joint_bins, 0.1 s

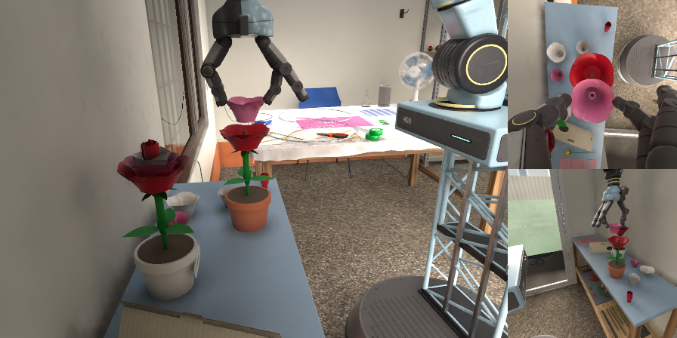R joints 11 19 29 107 -19 60 -149, 638 92 1121, 0 -14 -99, -100 8 -1, 73, tips 0 -49 176, 30 113 166, 0 47 178, -30 113 167. Torso joints 511. Camera 721 787 1213, -13 -93 -34, -99 15 -4

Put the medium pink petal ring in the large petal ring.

128 128 128 128 128 128 128 97 128 128 128 128 128 128 128 128 128 128 128 128 128
